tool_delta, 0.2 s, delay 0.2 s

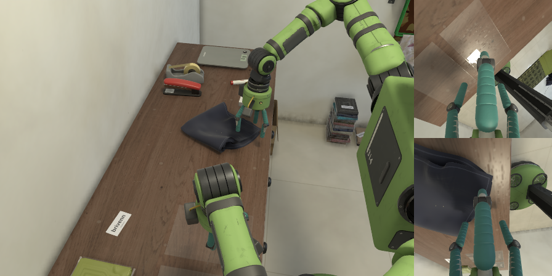R 150 718 888, -4 100 -8, 98 5 17, 78. L 34 637 455, 6 94 34, 37 -33 87, 75. Camera 769, 1 65 76, 100 -1 0

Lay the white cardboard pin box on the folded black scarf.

R499500492500500500500 L500500500500500500500
